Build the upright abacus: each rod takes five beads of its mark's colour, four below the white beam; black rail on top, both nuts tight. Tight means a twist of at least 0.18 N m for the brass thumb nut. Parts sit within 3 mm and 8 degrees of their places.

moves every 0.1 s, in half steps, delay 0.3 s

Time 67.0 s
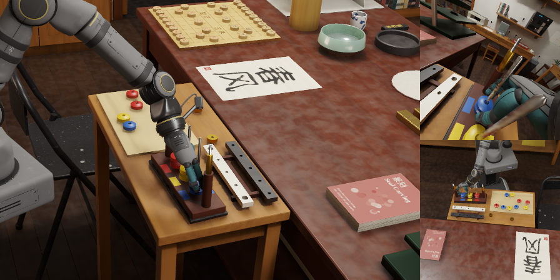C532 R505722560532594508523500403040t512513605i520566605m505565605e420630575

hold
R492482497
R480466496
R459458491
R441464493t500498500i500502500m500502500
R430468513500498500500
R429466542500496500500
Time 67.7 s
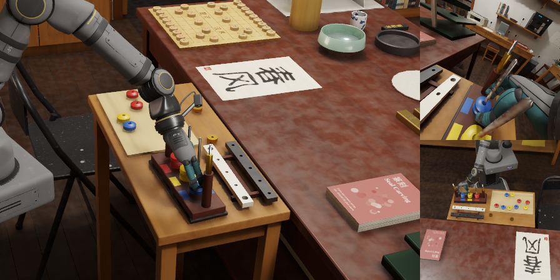C532 R503718559532594508523500403040t512513604i520566605m505565605e415627573

R432462572499490502500
R434460592499484502500
R437462608499480502500
R443468616499478502500
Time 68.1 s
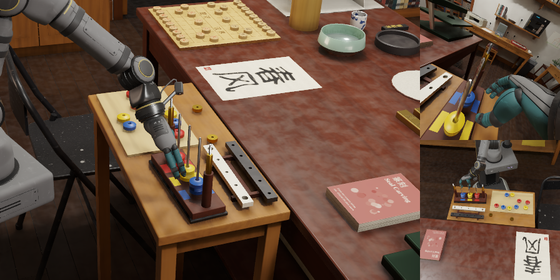C532 R491712563532594508525500403044t512511604i520568605m505567605e403623570

R456480622499478502500
R469492627499478502500
R487510628500478500500
R505524626500478500500
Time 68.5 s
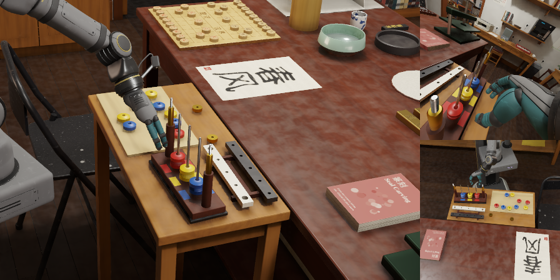C532 R481706579531594511535500406044t512511604i520568605m505567605e395621568

R528542619502476501500
R544554609501478503500
R553566593502482501500
R557570576500488500500
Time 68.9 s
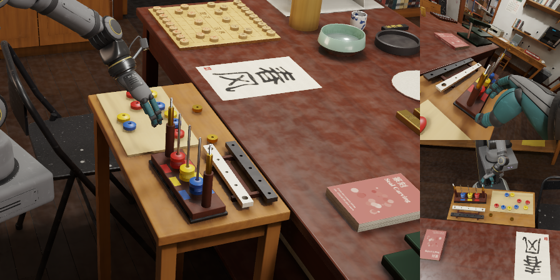C532 R477706601529594514547499412044t512511604i520568605m505567605e398622573

R546570551501492498500
R534562532
R516540514503498499500
hold
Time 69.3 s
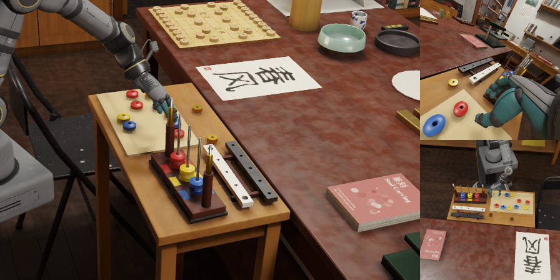C532 R485717619527595518556499417044t512511604i520568605m505567605e411629586

hold
R501500498
hold
hold
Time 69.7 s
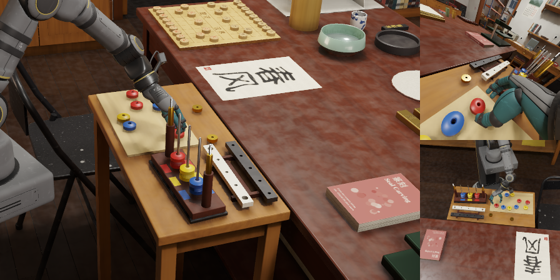C532 R490725623527595518558499418044t512511604i520568605m505567605e416633591

hold
R506510502
R509522505
R511530506
R511528506t500503500i500497500m500498500
R508520503t500505500i500495500m500495500
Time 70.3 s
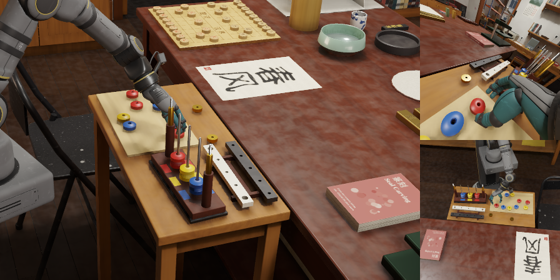C532 R490726623527595519558500419044t512511604i520568605m505567605e417634592

Rt500505500
R502504501t500505500i500495500m500495500
Ri500496500
Rt500501500i500499500m500499500
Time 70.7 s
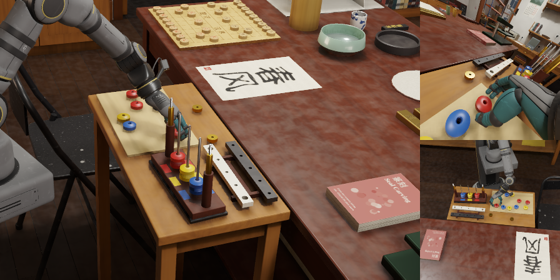C532 R491731624527595519558500419040t512513604i520565605m505565605e419637593

R501496498t501505500i500498500m500498500
R501482498t501509498i500496499m500496499
R501464496t501510498i499495499m500495499
R506446487m500495499
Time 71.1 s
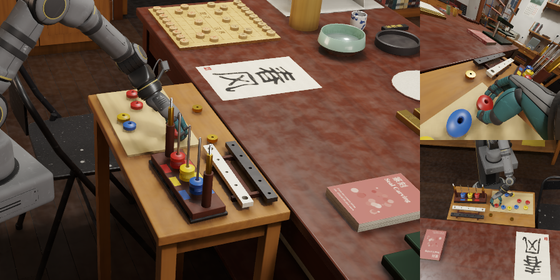C532 R492731625527595519558500419031t512517604i520561605m505561605e420637594

R513432473t500507499
R522422452i500495500
R530416436t500508499
R535412425
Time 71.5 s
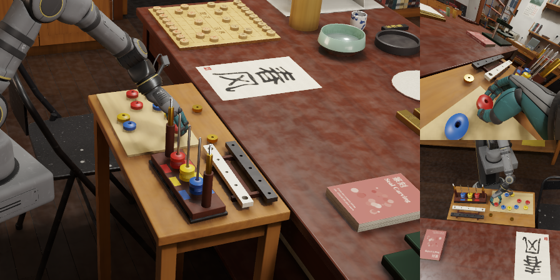C532 R492726624527594519558500419027t513520604i520560605m505559605e418635592

R536412421t500506499i500497499m500498499
R531412418t500504499i500498499
R522414415t500503500i499499500m500499500
R504416411t500502500m500499500
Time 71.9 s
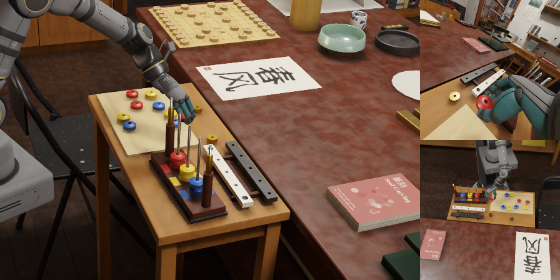C532 R496712614527594519558500419027t513519604i520559606m505559605e413629583

R488422410t500502500
R471434415t500501500i500499500m500499500
R464450425
R467478447t500501500
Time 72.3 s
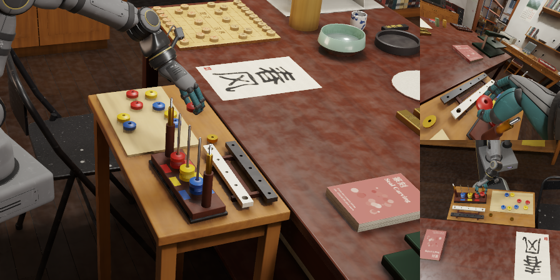C532 R500696599527594519558500419029t512519605i520560606m505560605e407624574

R477504467m500500499
R490514486499500502500t500501500
hold
Ri500500499m500500501
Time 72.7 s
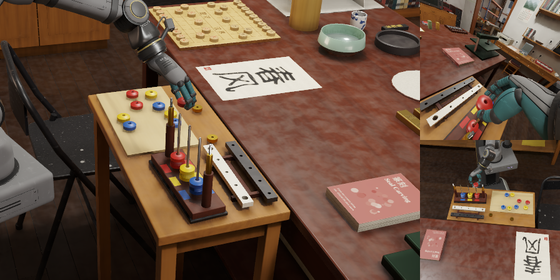C532 R494687585527594519558500419030t512518605i520560606m505560605e395621567

R502500501
Rt501501500
R502502501
R501508503t501502499i500498500m500498499
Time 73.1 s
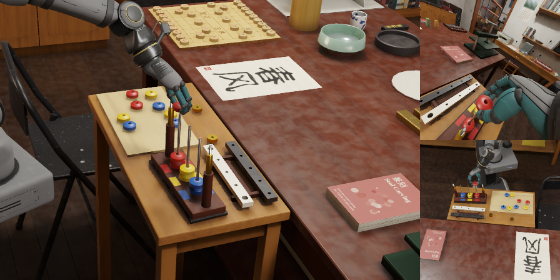C532 R493689583526595519558500419030t512518605i520560606m505560605e394621567

R501518503
R501524503
R502528501t500506499i500497500m500497499
R500538500t500510498i499495499m500496499
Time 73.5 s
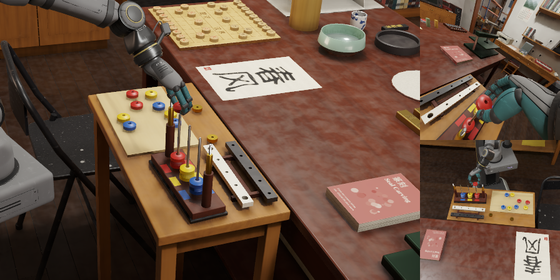C532 R493689584526595519558500419030t513518605i520560605m505560606e394621567

R500552500t500511498m500495499
R502568501t501509498m500496499
R502578501t501508499
R502582501t501506499i500497499m500497499
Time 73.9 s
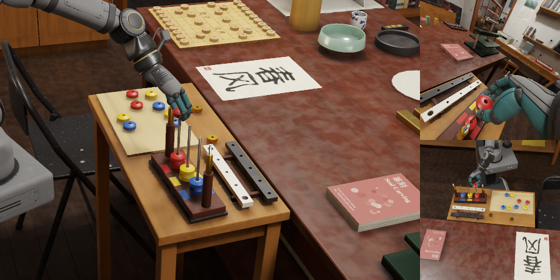C532 R493694584526595519558500419028t513519604i520559605m505559605e396621567

R500580500i500497500m500498500
R500568500t501504499i500498500
R500552500t500503500i500498500m500499500
R502530501t500501500i500499500
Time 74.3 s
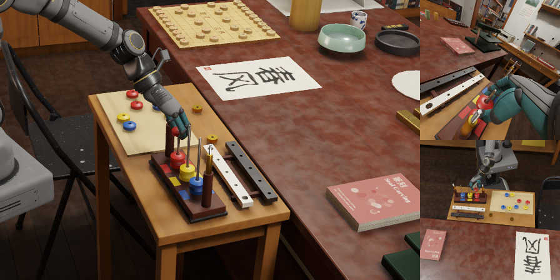C532 R493709584526595519558500419027t512519604i520559605m505559605e403623571

Rt500499500i500500499m500500499
R502502501i500501500m500501500
Rt500498500i500502500m500502500
Rt500498500i500503500m500503500
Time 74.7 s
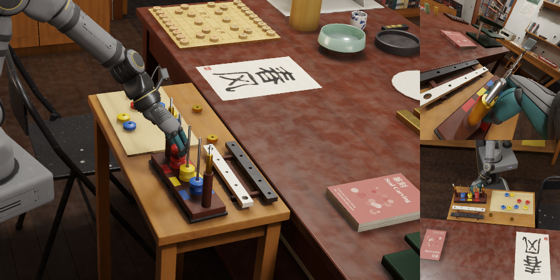C532 R493717584526595519558500419029t512518604i520560605m505559605e407624573

Rt500496500i500504500m500504500
Rm500504500
Rm500503500
Ri500501500m500502500
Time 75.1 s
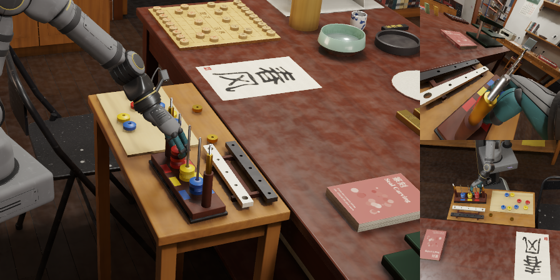C532 R493717584526595519558500419033t512516604i520562605m505561605e407624573

Ri500501500
Rt501500500
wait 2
R491482495
R480466491
R459458482
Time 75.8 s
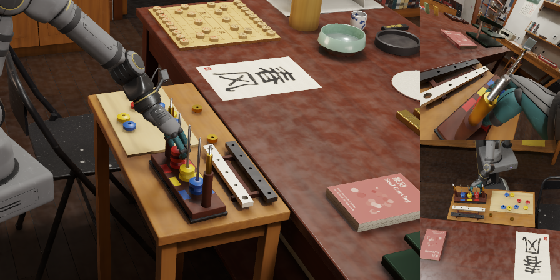C532 R493717584526595519558500419040t513513604i520565605m506565605e407624573

R442468485t500498500i500502500m500502500
R430482513
R431496551
R439506589
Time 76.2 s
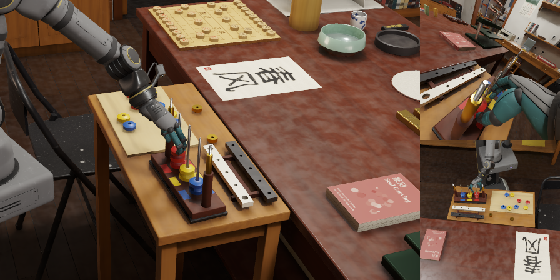C532 R490713582527595519558500419040t513513604i520565605m505565605e402622570

R450512614
R462514629
R473514634
R483514635
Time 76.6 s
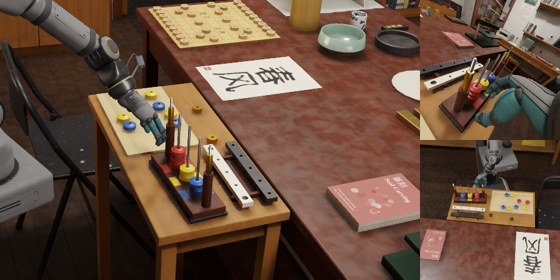C532 R478711589527594519558500419043t513512604i520567605m506567605e394621568

R487514637
R489514635
R491512636
R492512634
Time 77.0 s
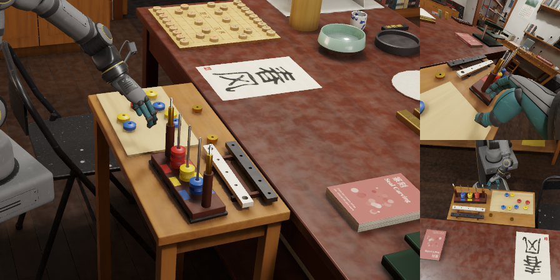C532 R472713612527595518558499418043t513512604i520567605m506567605e401623576

R491514636
R492514634
R492514634
R493516630
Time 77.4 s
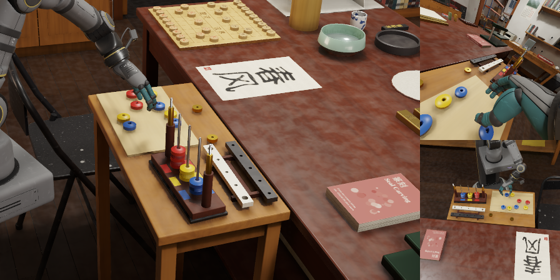C532 R470716636526595518558500418043t513511604i520567605m506567605e410630589

R496520621
R502532591
R507542555503500499500
R507534523
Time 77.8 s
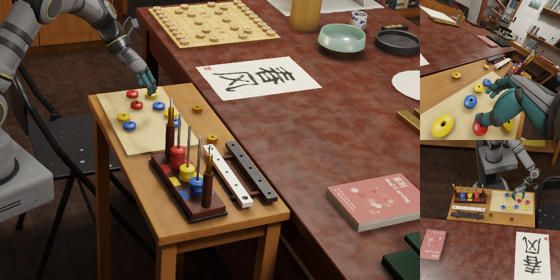C532 R468718660526595518558500418043t513511604i520567605m506567605e415642605

hold
R504502501
hold
hold
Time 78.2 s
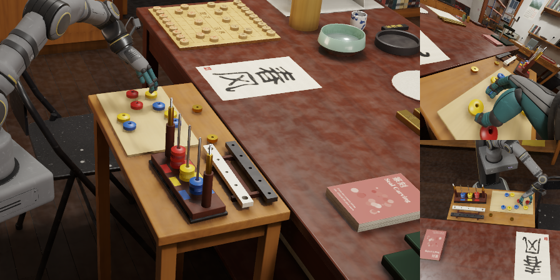C532 R469725673526595518557500418043t513511604i520567605m506567605e417655614

R504510499
R508522503
R511530504
R511528506t500503500i500497500m500497500
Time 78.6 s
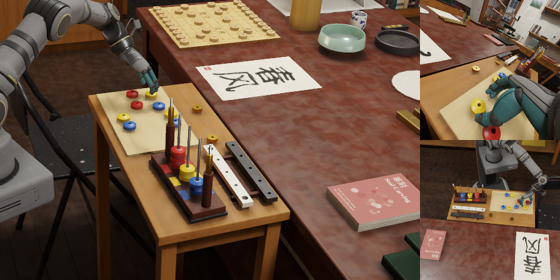C532 R469725673527595519558500418043t513511604i520567605m506567605e417655614

R508520503t500506500i500495500m500495500
R504512501m500495500
Rt500504500i500495500m500495500
Rt500501500i500499500m500499500
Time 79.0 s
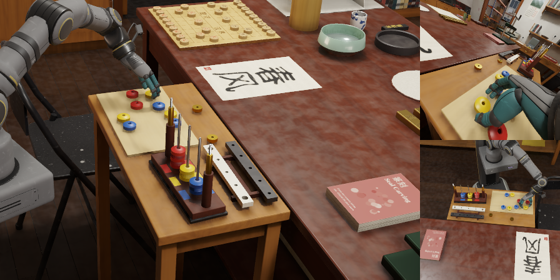C532 R470730674527595519558500418042t513512604i520566605m506567605e418658616

R501500498t500505499i499497500m500497499
R501496498t500508499i499497500m500497499
R501480496t500504500i500498500m500498500
R504460493t500504500i500497500m500498500
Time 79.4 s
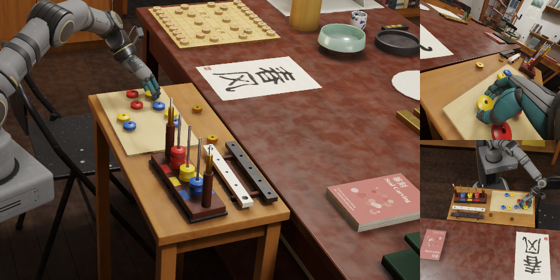C532 R471731674527595519558500418032t513517604i520561605m506561605e418660616

R513446473t500504499i500497499m500497499
R524442447t501505499
R536444417i500496499m500496499
R546448397t501506499m500497500e500420430
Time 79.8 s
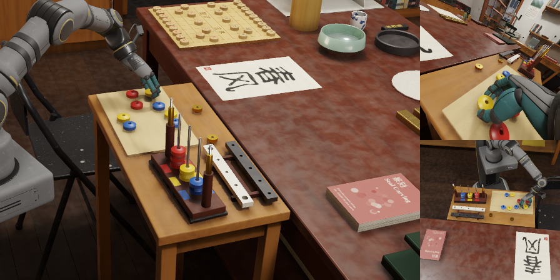C532 R471729674527595519558500418029t513519604i520560605m506560605e418658615

R552452387t500508499i499496500m500496500e495424427
R553454385
R551454384t500507499
R551452384t500505499i500497499m500497499
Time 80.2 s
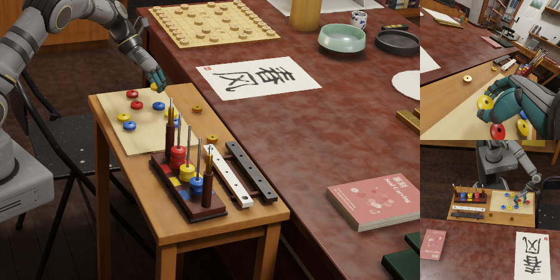C532 R476719662527594519558500418028t513519604i520559605m506559605e419646606

R551452384t500504499i500498499m500498499
R553454385t500503499
R553454385t500503500i500499500m500499500
R551454384t500502500
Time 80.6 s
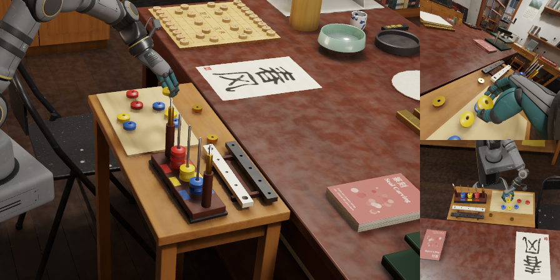C532 R485711641527594519558500418028t513519605i520559605m506559605e417634593

R545452382t500504499
R539454380
R532454378t500503500
R524456377t500502500
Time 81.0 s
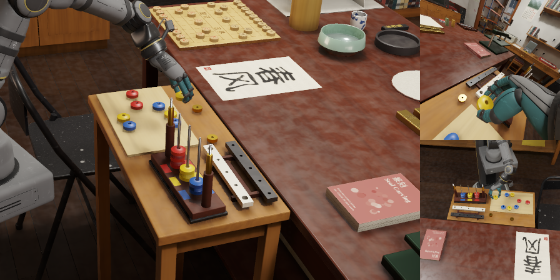C532 R495702621527594519558500418029t513518605i520560605m506560605e413628582

R516456375498500499500
R505458375
R497460381i499499500
R490468391t500502500
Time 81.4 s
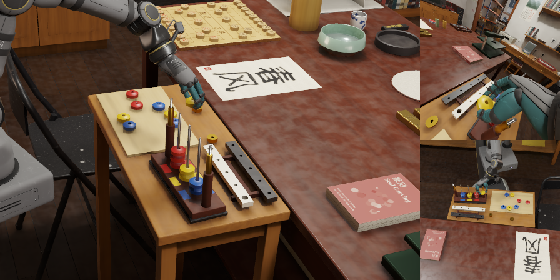C532 R500694599527594519558500418029t513518605i520560605m506560606e407624573

R490488421
R493510451i500499500
R496516480t500502500
hold
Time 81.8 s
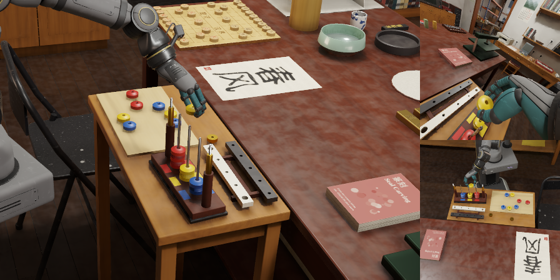C532 R500687578527594519558500419029t513518605i520560605m506560606e398621567

R501502498
hold
R502500501
Rm500499500
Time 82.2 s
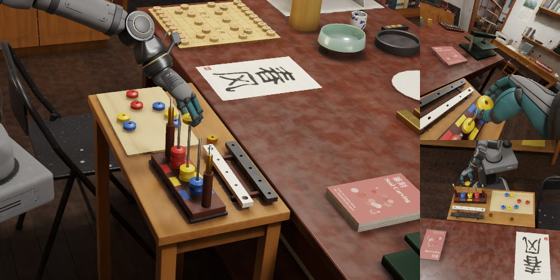C532 R499689571527595519558500418030t513518605i520560606m506560606e397621566

R501508503
R501516503
R501524503m500499499
R501528503
R501540503
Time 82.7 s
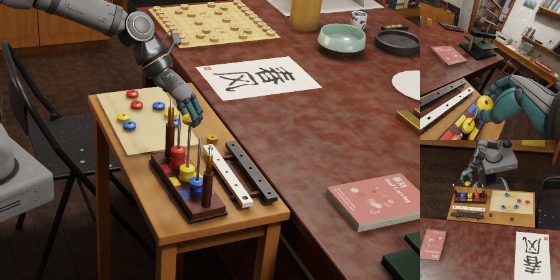C532 R499689571527595518558500418030t513518605i520560606m506560606e397621566

R501554503
R502568501
R500578500
R500582500
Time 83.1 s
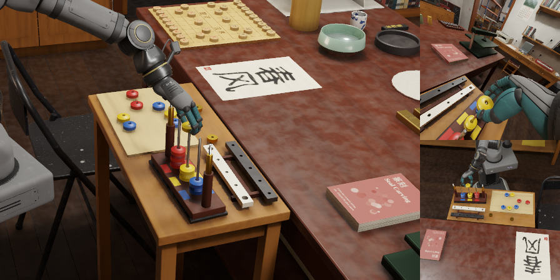C532 R499695572527595518558500418030t513518605i520560606m506560605e399621567

R500580500
R500566500
R500548500t500501500
R500526500i500499500m500499500
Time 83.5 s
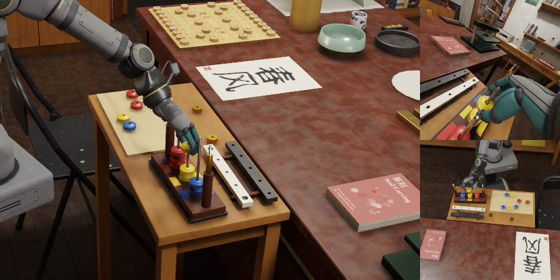C532 R499709572527595518558500418030t513518605i520560606m506560605e404623568

R500512500t500499500i500501500m500501500
Rt500499500i500502500m500502500
Rt500498500i500503500m500503500
Rt500497500i500503500m500503500
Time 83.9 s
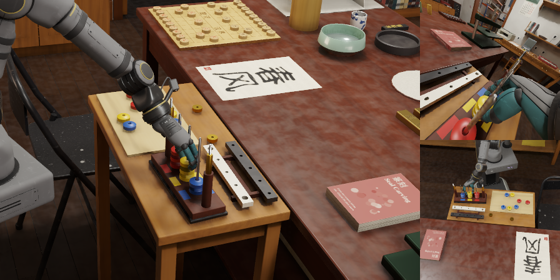C532 R499717572527595518558500418030t513517605i520560606m506560605e410624570

Rt500495500i500505500m500504500
Rt500497500i500503500
hold
hold
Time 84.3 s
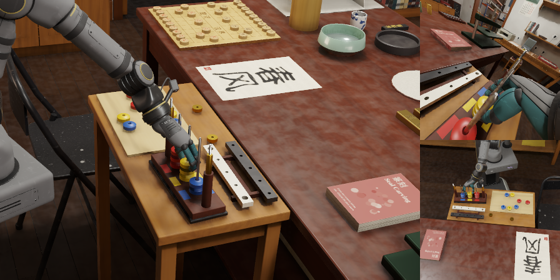C532 R499717572527595518558500418036t512515605i520563606m506563605e410625570

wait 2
R495484496
R484468491
R463460484
R446468480t500499500i500501500m500501500
R431482498500498500500t500498500i500502500m500502500
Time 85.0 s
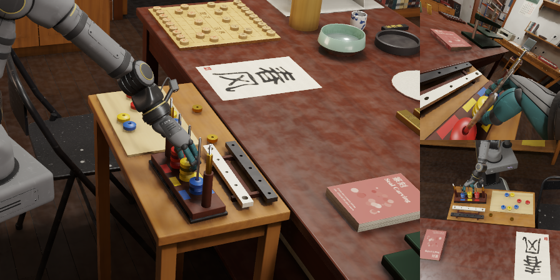C532 R499717572527595518558500418040t512513605i520565606m506566605e410624570

R425494524502496501500
R424506559501492503500
R428514584499488502500
R440518605499484502500
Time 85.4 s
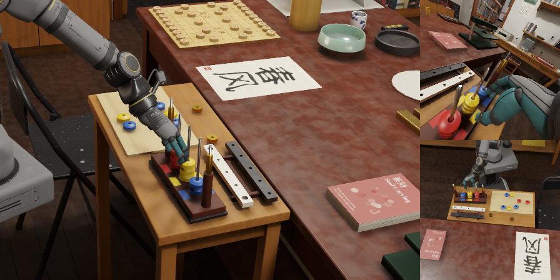C532 R491711569527594519558499418042t512512605i520566606m506566605e399621567

R455520616500482500500
R475520620501480503500
R493518624501480503500
R512516624501482503500
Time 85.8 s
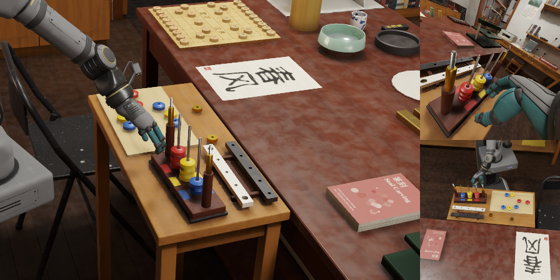C532 R478712582526594520563500422044t512511605i520567606m506567605e391621566

R526516625500482500500
R540514621500482500500
R548514617501482498500
R552516610503484499500
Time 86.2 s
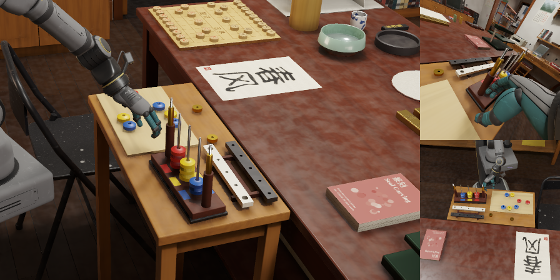C532 R475716604522595523572500430044t512511605i520567606m506568605e398622571

R550522598503488499500
R539532574
R527540545
R515532520
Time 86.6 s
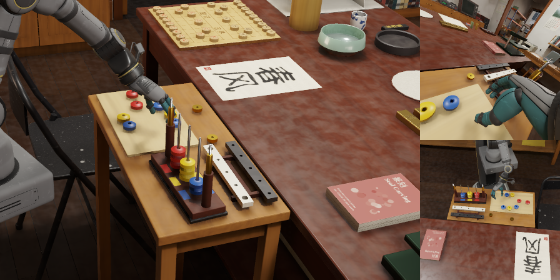C532 R482718625520595525578500438044t512511605i520567606m506568605e410627581

R506516506
hold
hold
hold
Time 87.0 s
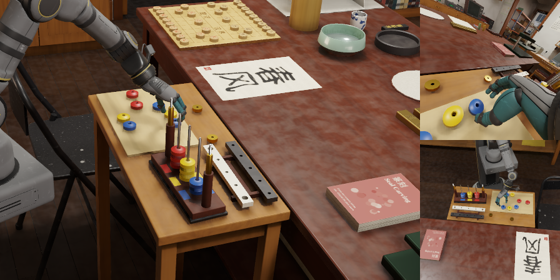C532 R488725635519595526580500440044t512511605i520567606m506568605e418633588

hold
hold
R503498499
hold
hold
R501500498
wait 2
R503512503
R504524506
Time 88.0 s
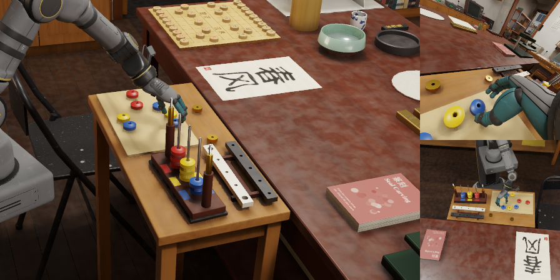C532 R488725635520594526580500440044t512511605i520567606m506568605e419633588

R506532508
R506532508t500504500i500497500m500497500
R504522506t500506500i500495500m500495500
R503512503i500495500m500495500
